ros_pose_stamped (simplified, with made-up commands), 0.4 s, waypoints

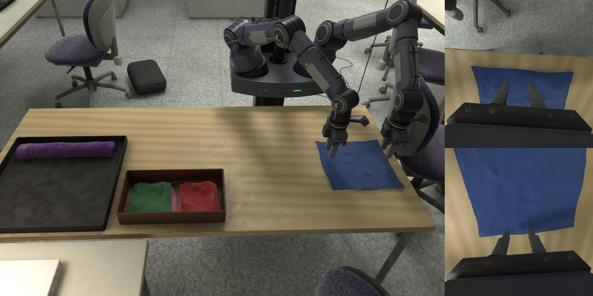R 556 121 57, 0 0 -100, 100 -1 0, 40. L 558 333 56, 0 0 -100, 100 -1 0, 40. Base. Camera 1501 -313 927, -74 2 -67, 2 100 1
right_pose: {position: {x: 0.5563, y: 0.1208, z: 0.0567}, orientation: {x: -0.711, y: -0.704, z: 0.000, w: 0.000}}
right_gripper: {position: 0.0397}
left_pose: {position: {x: 0.5577, y: 0.3328, z: 0.0557}, orientation: {x: -0.711, y: -0.704, z: 0.003, w: 0.000}}
left_gripper: {position: 0.0398}
base: {forward: 0.0000, left: 0.0000, turn_left: 0.000}

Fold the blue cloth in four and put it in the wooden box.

right_pose: {position: {x: 0.5678, y: 0.1207, z: 0.0569}, orientation: {x: -0.710, y: -0.704, z: -0.001, w: 0.000}}
left_pose: {position: {x: 0.5689, y: 0.3329, z: 0.0564}, orientation: {x: -0.710, y: -0.704, z: 0.001, w: -0.001}}
base: {forward: 0.0000, left: -0.0001, turn_left: 0.000}
